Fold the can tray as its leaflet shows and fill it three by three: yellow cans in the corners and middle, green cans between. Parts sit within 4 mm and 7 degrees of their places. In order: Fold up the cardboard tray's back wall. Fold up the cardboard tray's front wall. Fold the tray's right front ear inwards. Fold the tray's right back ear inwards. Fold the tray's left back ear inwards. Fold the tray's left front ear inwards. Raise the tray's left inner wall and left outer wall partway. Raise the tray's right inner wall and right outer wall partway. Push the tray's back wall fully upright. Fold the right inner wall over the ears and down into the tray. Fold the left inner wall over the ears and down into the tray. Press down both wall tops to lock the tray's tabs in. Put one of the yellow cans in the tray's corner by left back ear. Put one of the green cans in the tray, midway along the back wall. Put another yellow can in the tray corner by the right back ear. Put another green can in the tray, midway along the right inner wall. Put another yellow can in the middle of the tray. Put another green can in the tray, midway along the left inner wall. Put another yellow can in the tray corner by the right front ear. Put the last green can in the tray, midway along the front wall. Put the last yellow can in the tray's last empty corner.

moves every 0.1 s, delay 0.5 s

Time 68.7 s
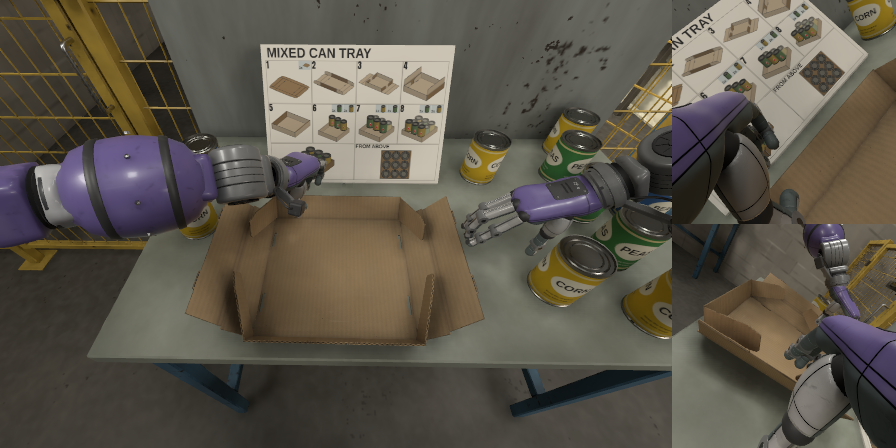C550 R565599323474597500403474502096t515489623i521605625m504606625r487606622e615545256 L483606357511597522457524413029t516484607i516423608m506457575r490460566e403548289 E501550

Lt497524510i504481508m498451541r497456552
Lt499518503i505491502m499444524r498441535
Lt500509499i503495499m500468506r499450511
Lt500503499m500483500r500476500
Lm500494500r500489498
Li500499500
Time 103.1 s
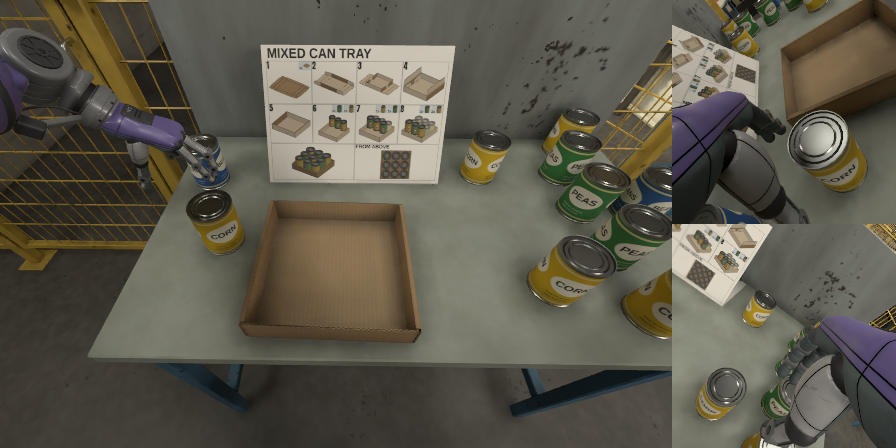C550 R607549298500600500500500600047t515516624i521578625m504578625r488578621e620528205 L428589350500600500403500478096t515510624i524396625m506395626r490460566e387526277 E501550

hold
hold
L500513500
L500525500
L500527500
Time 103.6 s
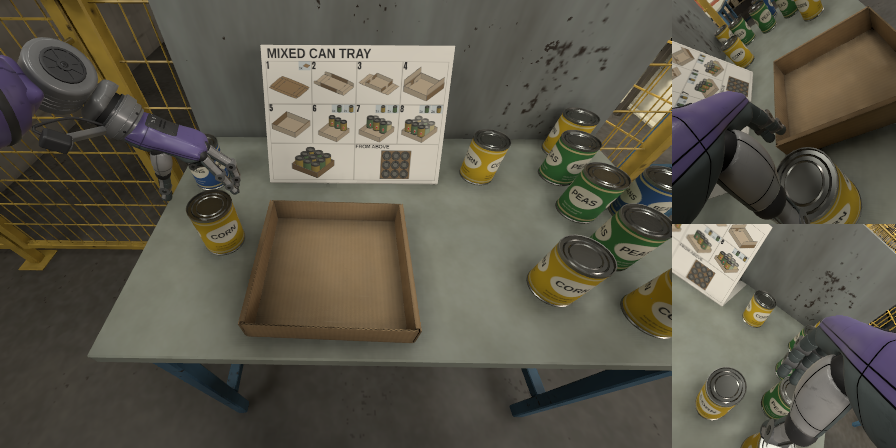C550 R607549298500600500500500600047t515516624i521578625m504578625r488578621e620528205 L436589345500600500403500478096t515510624i524396625m506395626r490460566e386525276 E501550

L501521500
L500511500
L500504500
hold
hold
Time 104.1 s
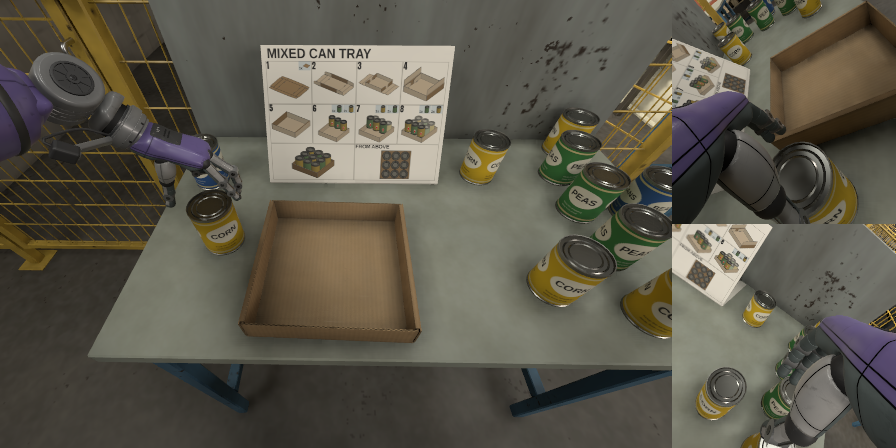C550 R607549298500600500500500600047t515516624i521578625m504578625r488578621e620528205 L436596345500600500402500478096t515510624i524396625m506395626r490460566e387529277 E501550

hold
hold
L500499500
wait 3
Lt500495501i500507501m500505500
Lt500489501i500512501m500510500
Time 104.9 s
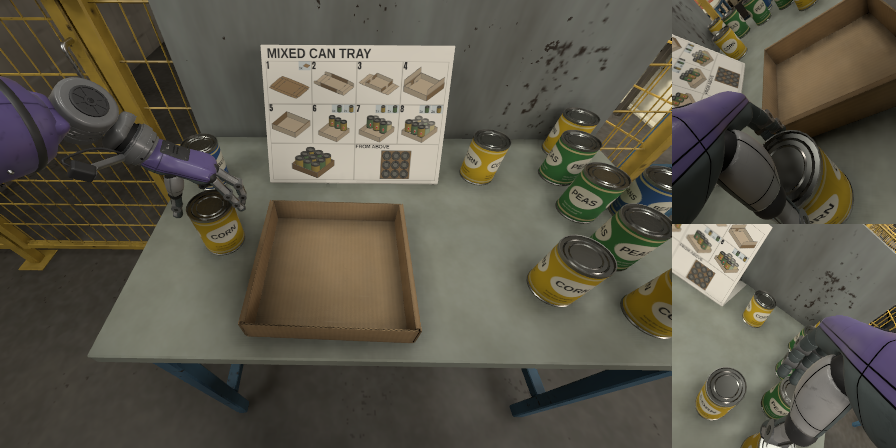C550 R607549298500600500500500600047t515516624i521578625m504578625r488578621e620528205 L436600345500600500402500478096t515510624i524396625m506395626r490460566e387530277 E501550

Lt500488500i500512500m500511500
Lt500490500i500510500m500511500
Li500496500m500512500
Lt500492501i499503501m500502500r500500499
Lt501476500i499512501m500509499r500500497
Lt502461496i499521500m500517498
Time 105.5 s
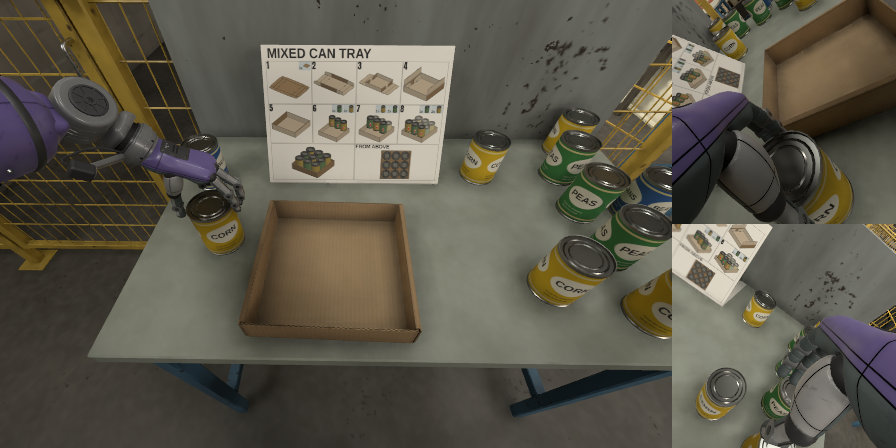C550 R607549298500600500500500600047t515516624i521578625m504578625r488578621e620528205 L437600345500600500402500478079t515500625i524406626m506404626r490460566e387530277 E501550

L500498500t502458494i499521499m500520497r500500497
L500497500i498521499m500520497r500500497
L501490500r500500497e500492500
L503480500r500500497
L509471500t503458493r500499497
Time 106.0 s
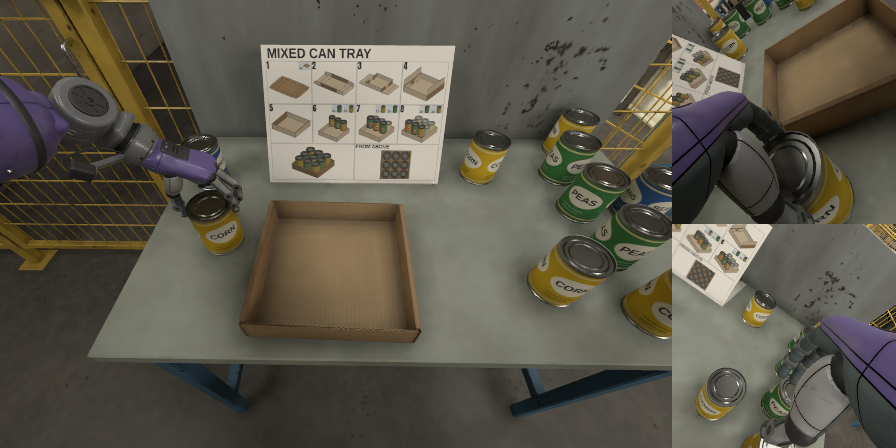C550 R607549298500600500500500600047t515516624i521578625m504578625r488578621e620528205 L436600345500600500403500478075t515497625i524407626m506407626r490460564e387530277 E501550

L517463500
L527460501r500499498
L534463502
L539474501
L543484502r500499499
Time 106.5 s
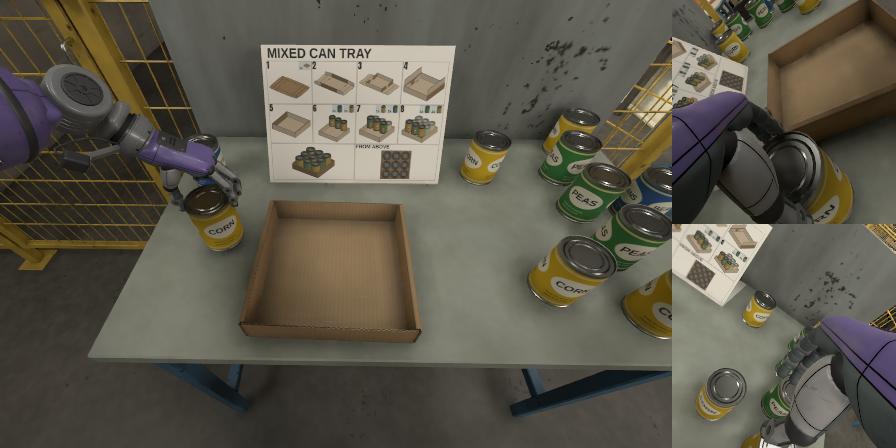C550 R607549298500600500500500600047t515516624i521578625m504578625r488578621e620528205 L438593345500600500403500478075t515497625i524407626m506407625r490459559e387526277 E501550

L545494502
L544502502
L538506501
L528506500e516496512
L518503500
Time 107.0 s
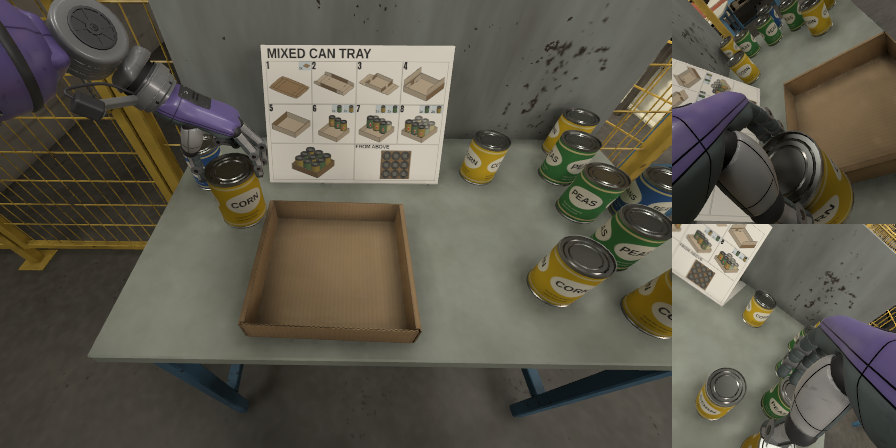C550 R607549298500600500500500600047t515516624i521578625m504578625r488578621e620528205 L457578346500600500403500478075t515497625i524407625m506407625r490458557e393519282 E501550

L507500500
hold
hold
hold
L499508500
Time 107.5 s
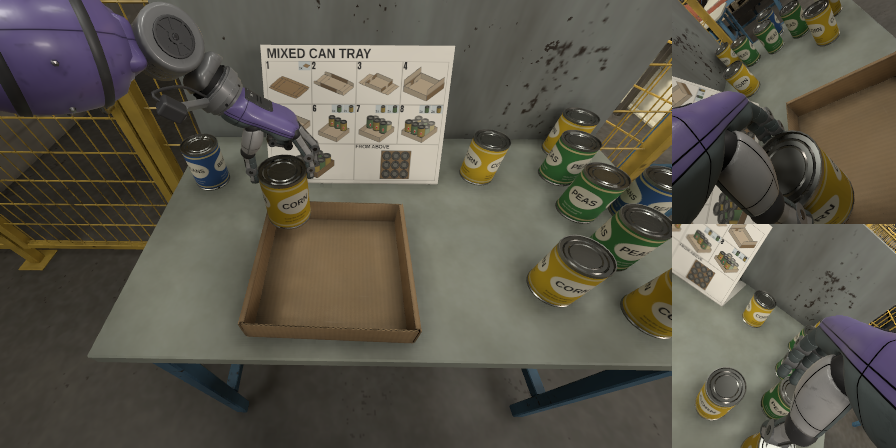C550 R607549298500600500500500600047t515516624i521578625m504578625r488578621e620528205 L474581346500600500402500478075t515497625i524407625m506407625r490457556e402517290 E501550

L498519500
L497526501
L496527503
L497524503
L499520502
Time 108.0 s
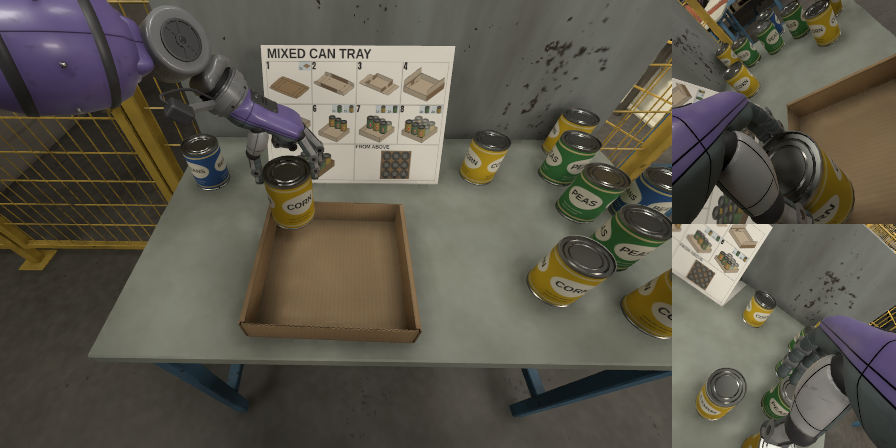C550 R607549298500600500500500600047t515516624i521578625m504578625r488578621e620528205 L475583346500600500402500478075t515497625i524407625m506407625r490457556e402518290 E501550

L500514500
L500507499
L500502500
hold
hold
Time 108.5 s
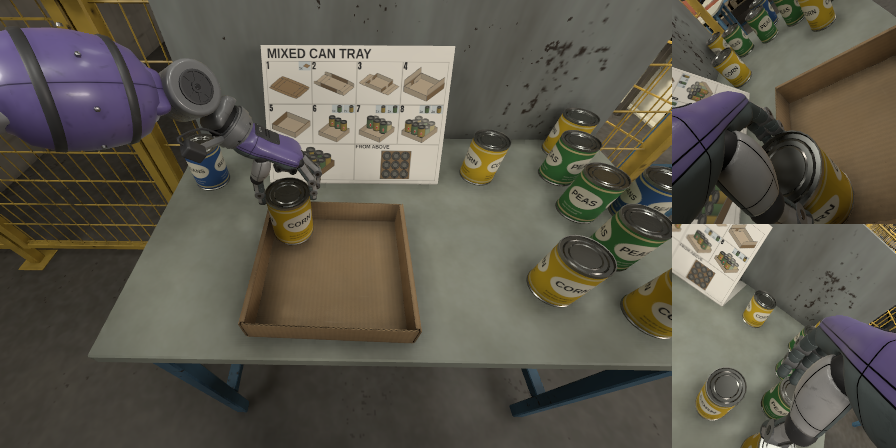C550 R607549298500600500500500600047t515516624i521578625m504578625r488578621e620528205 L473597348500600500402500478075t515497625i524407625m506407625r490457556e403526292 E501550

hold
Rt500497500i500504501m500502500
Rt500489501i501512501m501509501r500487496
Rt500479500i502522500m501519501r501467477
Rt500477498i502521498m502523500r502465457
Rt500484498i502512498m502518499r501480455
Ri501506499r501495474
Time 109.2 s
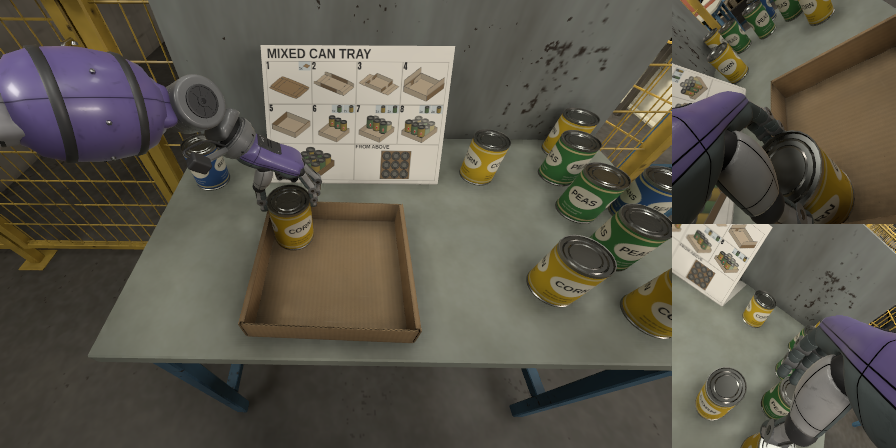C550 R607549298500600500500500600047t515515624i521578625m504578625r488578621e620528205 L473599348500600500403500478075t515497625i524407625m506407625r490457556e404527292 E501550

Rr501499491
Rr500501495 Lt503459493i498522499
Rt500501501i500499501m500499500 L500500500t502469497i499517500m500516498
L500499500t501489501i500506501m500505500
L500498499t499500500i500499500m500499500
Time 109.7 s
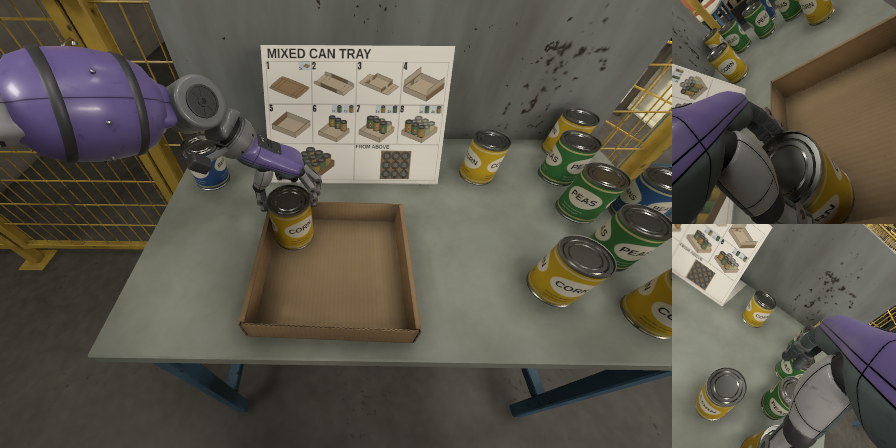C550 R607549298500600500500500600096t515489623i524604625m506604626r490539573e620528205 L473599348500600500402500478075t515497625i524407625m506407625r490457556e404527292 E501550

Rm500499500 L500497499t500501500i500498500m500498500
R500502501 L499495500t500501500i500498500m500498500
R502511508 L498486499t500501500i500498500m500498500
R504522517500501500500 L496475497500499500500t500506500i500495500m500495500r500501501
R505531524 L489465494500498500500t500510499i499492499m500490500r500501505
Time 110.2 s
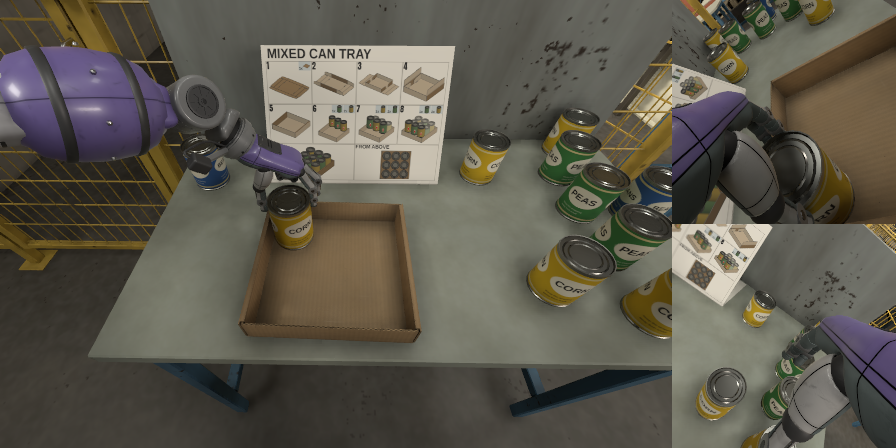C550 R607549298500600500500500600096t515489623i524603625m507605625r490540566e620528205 L473599348500600500402500478076t515498625i524406626m506407625r490457556e404527292 E501550

R506537528500501500500 L482458491500497500500t500509499i499495500m500493500r500502506
R507540530 L477456488499496500500i500498500r500502506
R507540530 L475458485499495500500r500501505
R507540530501501500500 L474458485499495500500
R506538528 L473458485499495500500
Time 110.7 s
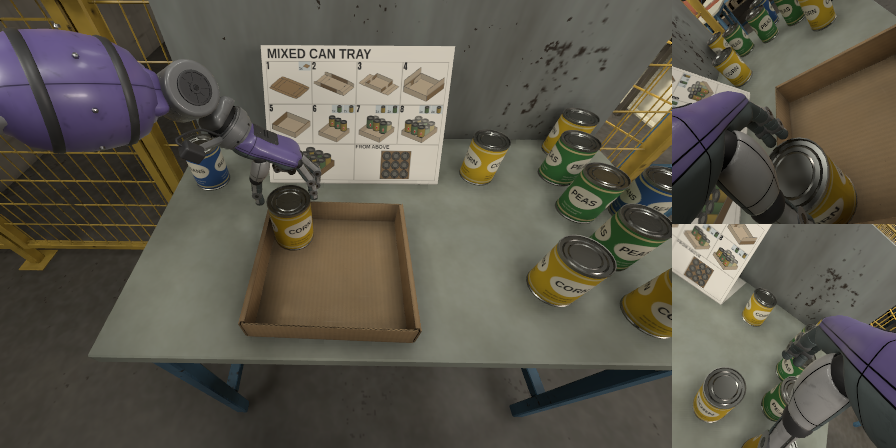C550 R608556303500600500501500600096t515489623i524604625m506604625r490540566e621527209 L472591347500600500403500477088t515504625i524400625m506401626r490458557e400521289 E501550

R505530522 L471462484500495500500
R504522516500501499500 L467464482500494501500
R502512509 L463469479499493501500e480496466
L461476478499493500500e481500465
R500500500501500500500 L458483476499493500500e480509462
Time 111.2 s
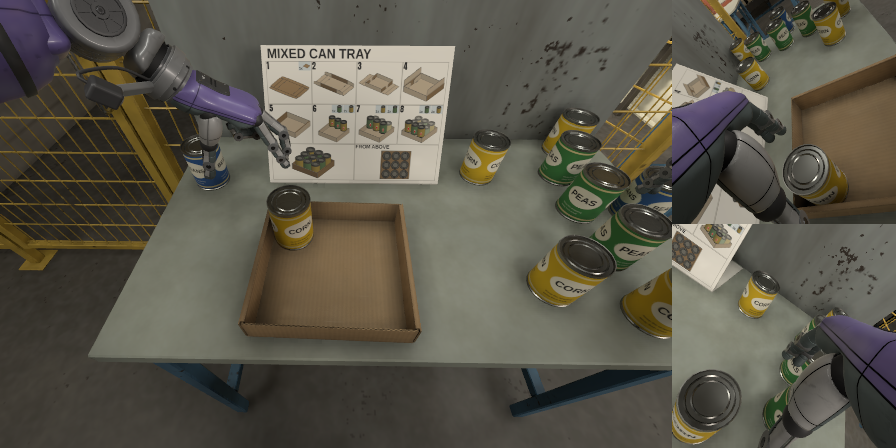C550 R612577319499600500502500600096t515490623i524604625m506604625r490540566e623528223 L459567340500600500405501469096t515510624i524396625m506395626r490460565e388512276 E501550

L456488475499492500500
L455495475499492500500
L455499475499492500500
L455500475499492501500
L454500475499492501500
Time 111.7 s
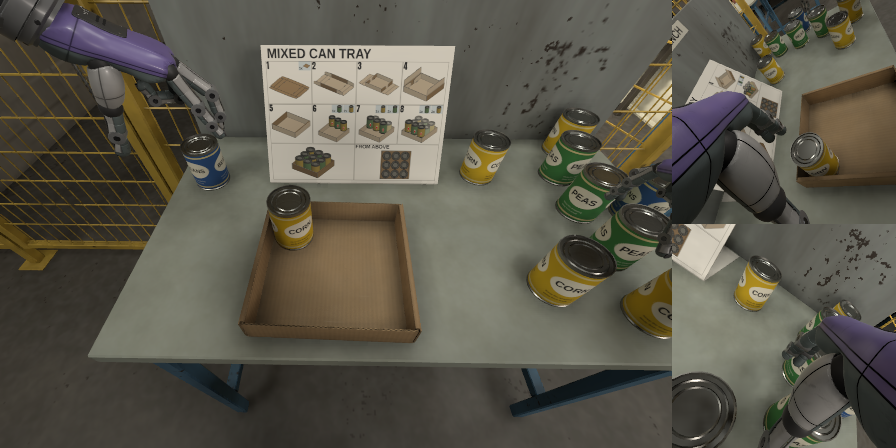C550 R613585325500600499503501600096t515490623i524604625m506604625r490540566e623529227 L440551329500600501410501457096t515510624i524396625m506395626r490460566e377512256 E501550

L455500476500492500500
L453501475500491500500
L455500475499492501500
L457500477499492501500e501514478
L466500482499494501500e501507481
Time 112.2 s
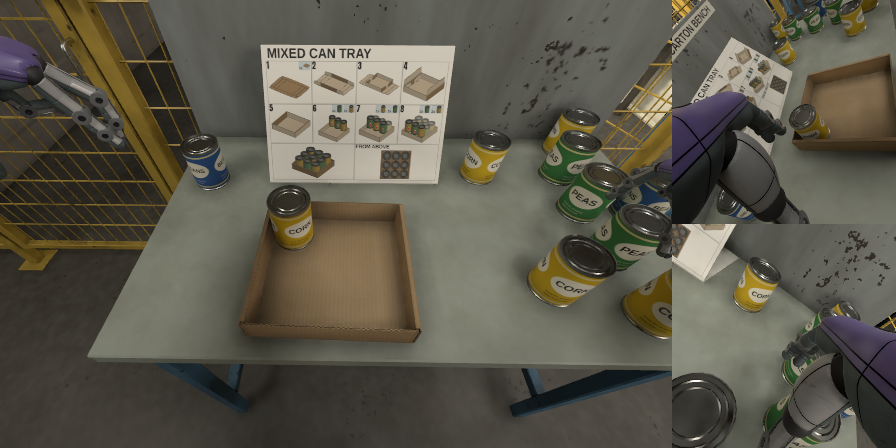C550 R613585325500600500503500600096t515490623i524604625m506604625r490540566e623529227 L415548314500600500417500444096t515510624i524396625m506395626r490460566e370526236 E501550

L475501487499496501500e501502486
L487501493e500499493
hold
hold
L500499501500499500500
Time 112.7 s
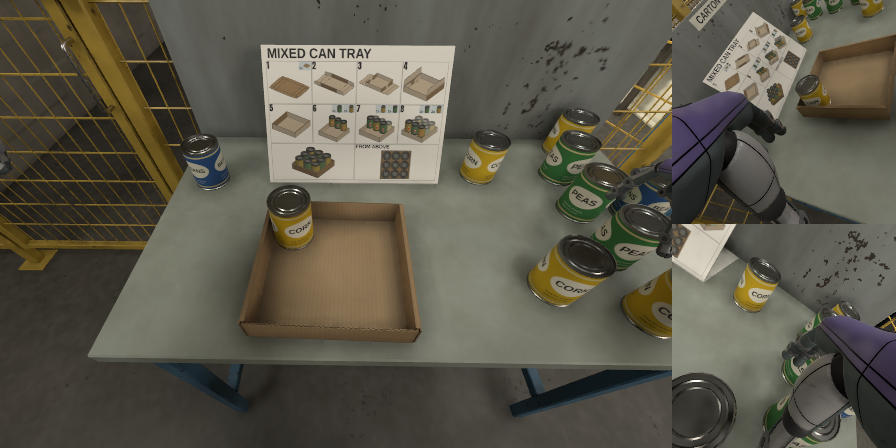C550 R613585325500600500503500600096t515490623i524604625m506604625r490540566e623529227 L391549301501600501427501431096t515510624i524396625m506395626r490460566e370536222 E501550

hold
L500500500500500500500
hold
B500498501
B500495504
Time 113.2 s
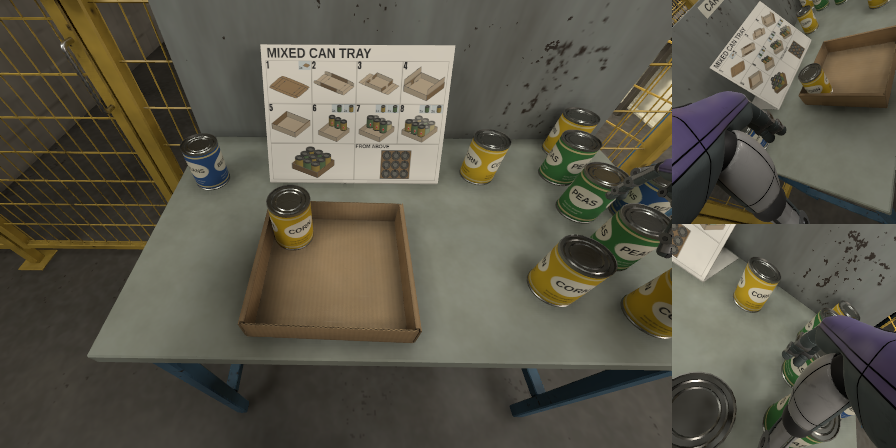C550 R613585325500600500503500600096t515490623i524604625m506604625r490540566e623529227 L387548298500600500429500430096t515510624i524396625m506395626r490460566e370535220 E501550

B500492506
B501489508
L501500500 B501485511
B501482513
B501479515
B501477517
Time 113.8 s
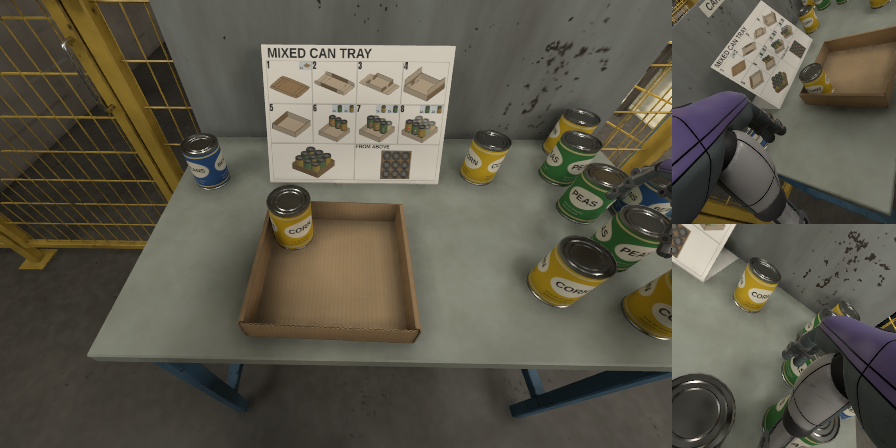C550 R613585325500600500503500600096t515490623i524604625m506604625r490540566e624529227 L387548299500600500429500430096t515510624i524396625m506395626r490460566e371535220 E501550

B502475519
B502472521
B502470522
B502468524
B503466526
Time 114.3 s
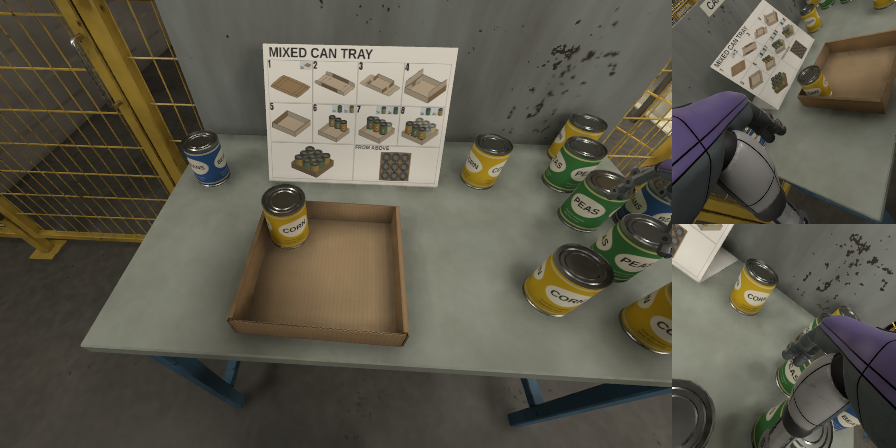C550 R613585325500600500503500600096t515490623i524604625m506604625r490540566e624529228 L387548299500600500429500429096t515510624i524396625m506395626r490460566e372535219 E501550

B503465526
B503463527
B503462527
B503462528
B503461530
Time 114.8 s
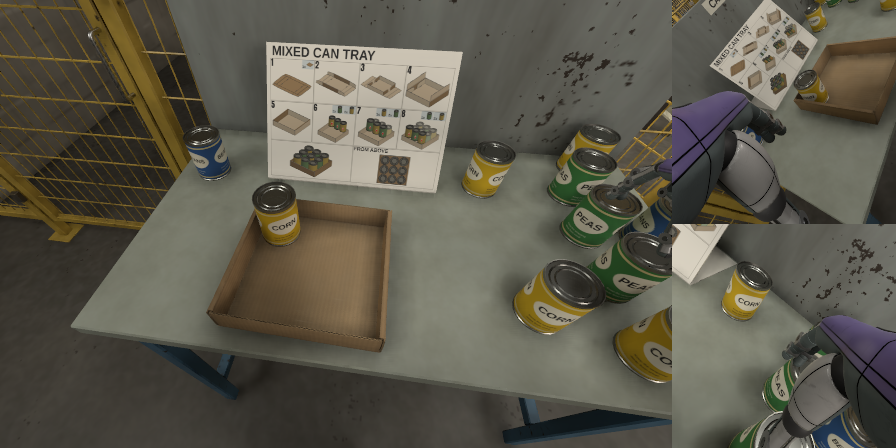C550 R613585325500600500503500600096t515490623i524604625m506604625r490540566e624529228 L387548299500600500429500429096t515510624i524396625m506395626r490460566e372535219 E501550

B503461529
B503461528
B502462528
B502463527
B503464527
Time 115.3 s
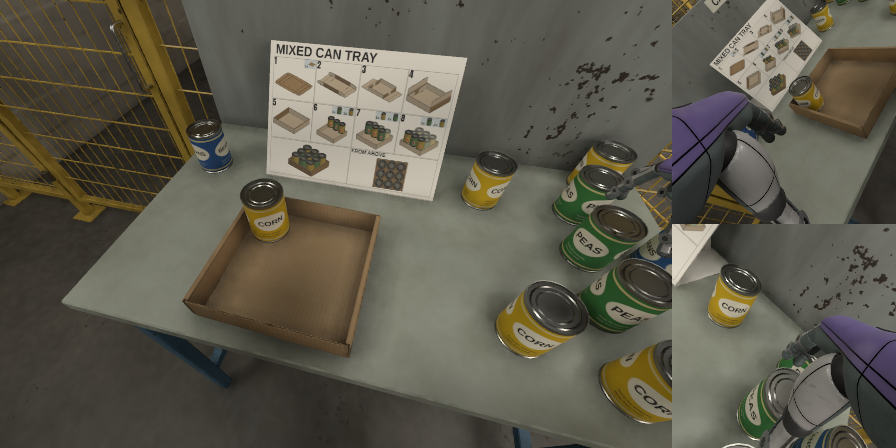C550 R613585325500600500503500600096t515490623i524604625m506604625r490540566e625529229 L387548299500600500429500429096t515510624i524396625m506395626r490460566e373535219 E501550

B503465526
B502467524
B502468524
B502471522
B502473520
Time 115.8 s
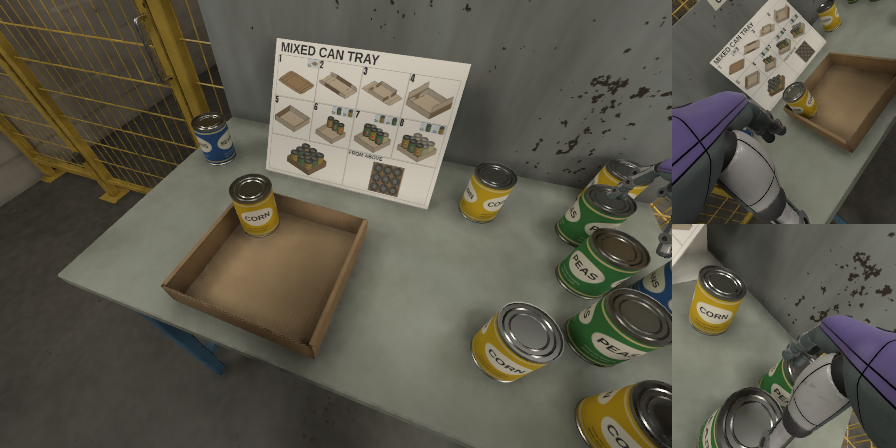C550 R613585325500600500503500600096t515490623i524604625m506604625r490540566e625529229 L387548299500600500429500429096t515510624i524396625m506395626r490460566e373535219 E501550

B502475518
B502477517
B501481515
B501484512
B501486510
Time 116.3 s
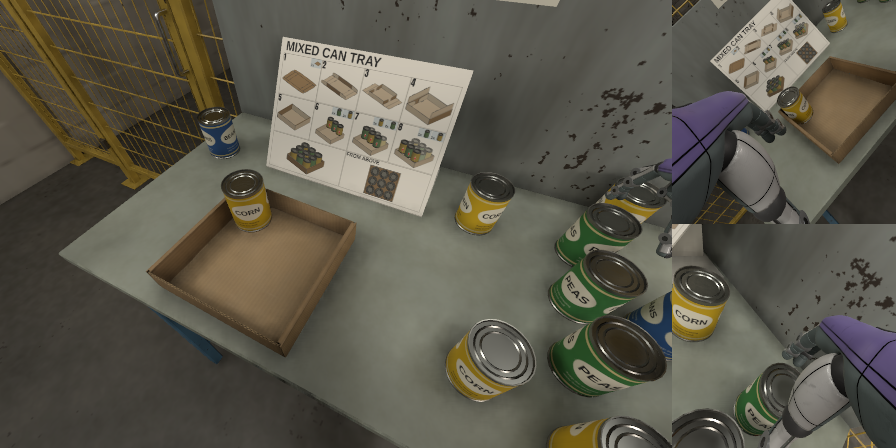C550 R613585325500600500503500600096t515490623i524604625m506604625r490540566e624529228 L387548299500600500429500429096t515510624i524396625m506395626r490460566e371535219 E501550

B501490508
B500493505
B500496502
hold
hold
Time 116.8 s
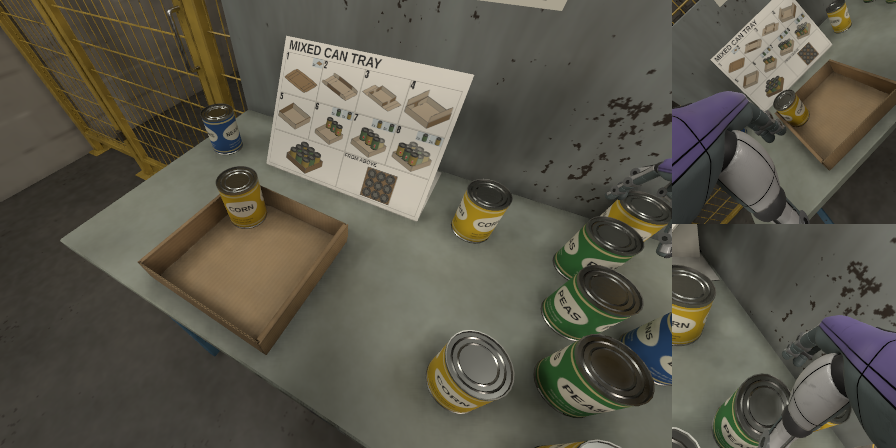C550 R613585325500600500503500600096t515490623i524604625m506604625r490540566e623529228 L387548299500600500429500429096t515510624i524396625m506395626r490460566e371535220 E501550

hold
E492500
E472500
E449500
E441500
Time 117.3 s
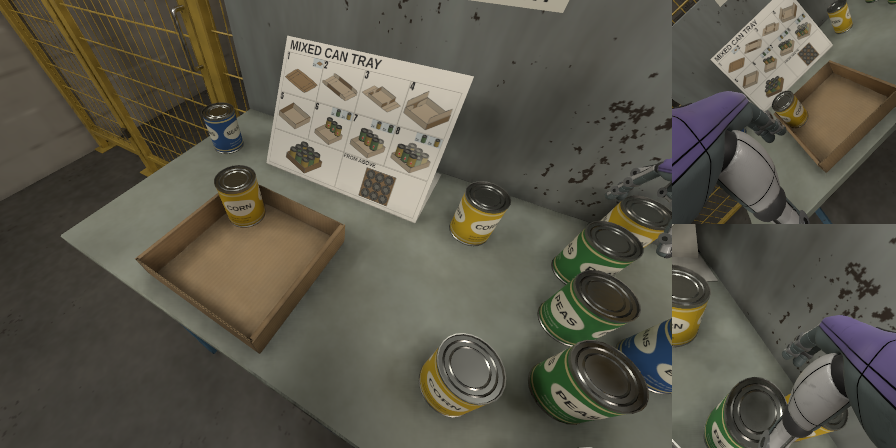C550 R613585325500600500503500600096t515490623i524604625m506604625r490540566e623529227 L387548299500600500429500429096t515510624i524396625m506395626r490460566e370535220 E501550

E454500
hold
hold
hold
hold
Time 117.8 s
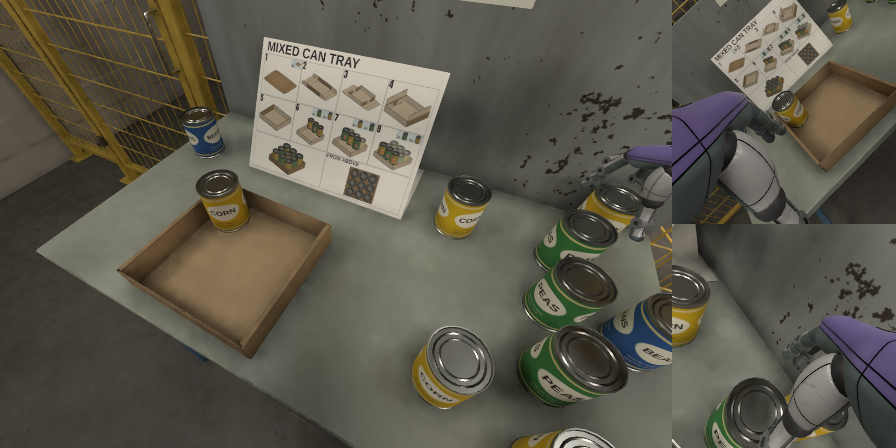C550 R600585339500600500490500599096t515490623i524604625m506604625r490540566e622529244 L379548284500600500439500421096t515510624i524396625m506395626r490460566e373535203 E493550

hold
hold
R500508501
R499514502
R499510501
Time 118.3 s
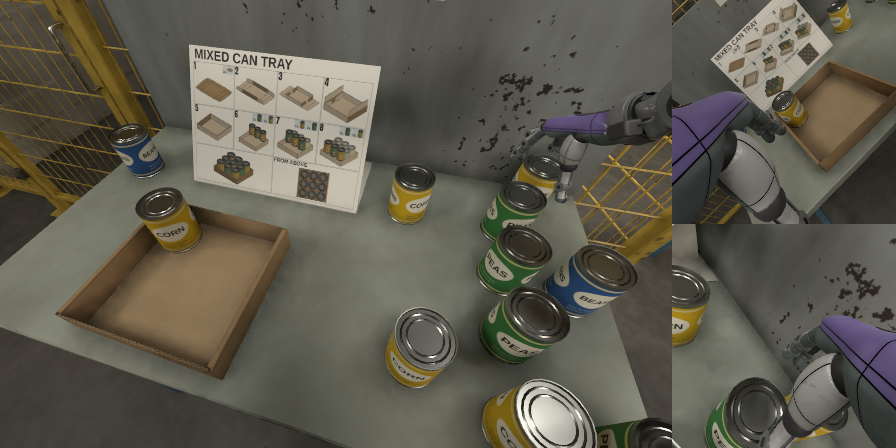C550 R585585351500600500477500597096t515490623i524604625m506604625r490540566e620529259 L373548269500600500449500414096t515510624i524396625m506395626r490460566e378535188 E486550

R500503500
hold
hold
hold
hold
R500500501
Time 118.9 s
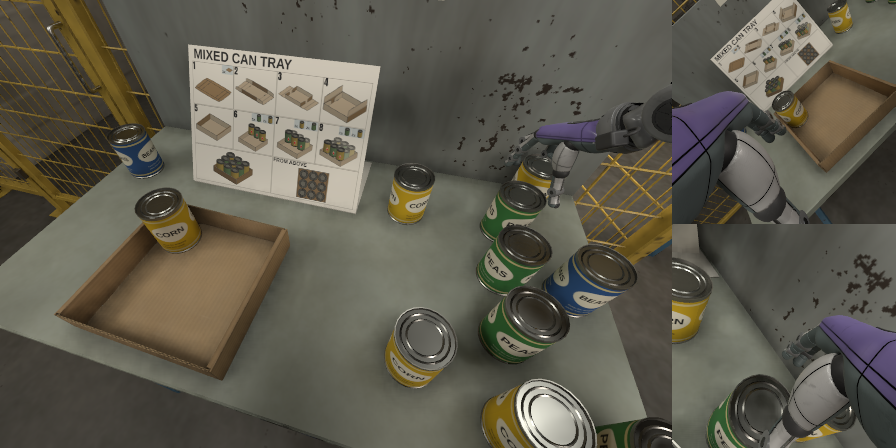C550 R585589352500600500477500597096t515490623i524604625m506604625r490540566e620529260 L373548269500600500449500414096t515510624i524396625m506395626r490460566e378535188 E486550

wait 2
R500499500
hold
R500502500
R500513500
R500525500
R500527500
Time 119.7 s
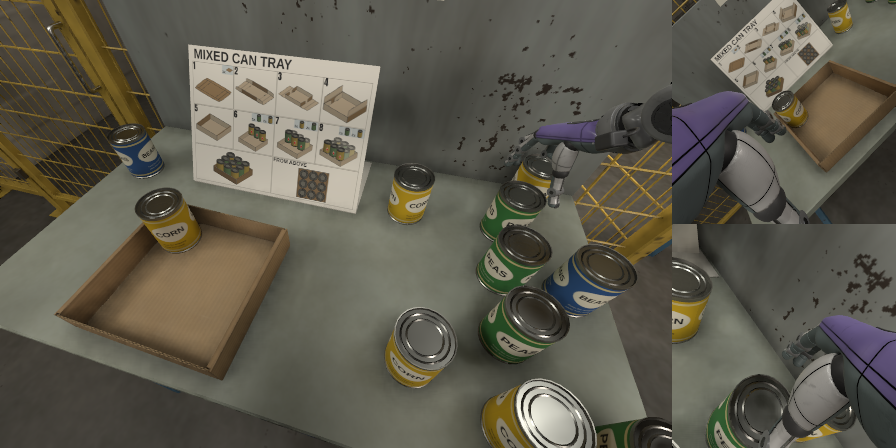C550 R585589352500600500477500597096t515490623i524604625m506604625r490540566e619529260 L373548269500600500449500414096t515510624i524396625m506395626r490460566e378535188 E486550

R500521500
R500512499
hold
hold
hold
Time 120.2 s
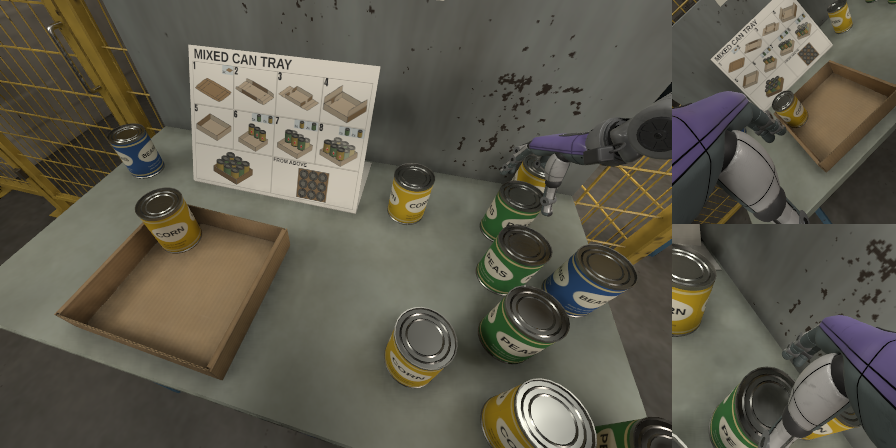C550 R585597352500600500477500597096t515490623i524604625m506604625r490540566e619530262 L373548269500600500449500414096t515510624i524396625m506395626r490460566e378535188 E486550

Rt500507501i500492501m500495500
Rt500513501i500487501m500489500
Rt500512501i500488500m500488500
R500500501t501498501i500490500m500488500
Rt500501501i500497501m500497500
Rt500517502i499492501m500493499r500500498
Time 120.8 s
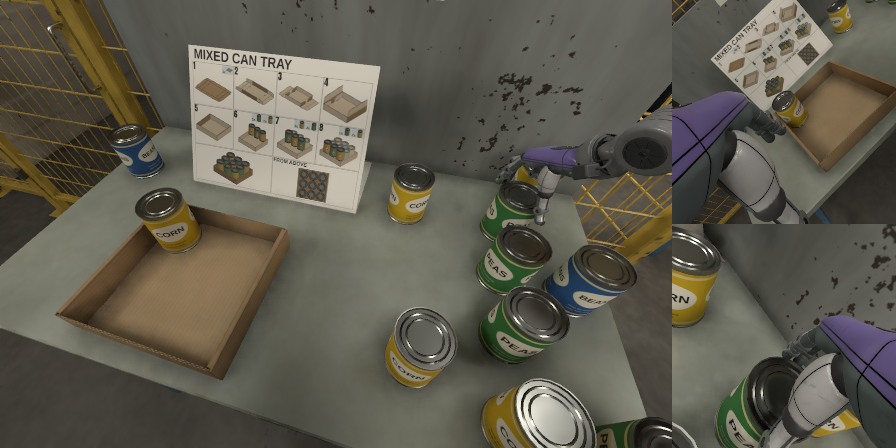C550 R585600352500600500477500597096t515490623i524603625m506604625r490540566e619530262 L373548269500600500449500414096t515510624i524396625m506395626r490460566e378535188 E486550

Rt501539501i499487500m500488498r500500497
Rt501542500i499483500m500484498r500500497
R500499501t501538497i498479499m500480497r500500497
R500497501t501536497i498478499r500500497
R498490500r500500497
